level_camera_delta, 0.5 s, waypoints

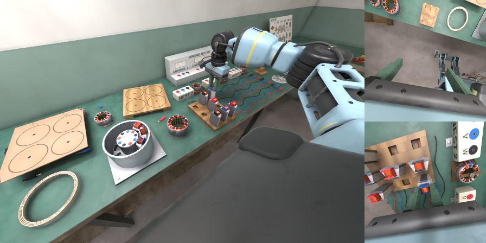R 163 358 568, 0 100 0, -56 0 83, 24. L -438 28 -212, 0 100 0, 81 0 59, 110. Base. Head -36 48. Camera 462, 0 74 67, 100 0 0

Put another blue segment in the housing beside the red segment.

R480400490500499500476 L500499499500500500500 B500500500
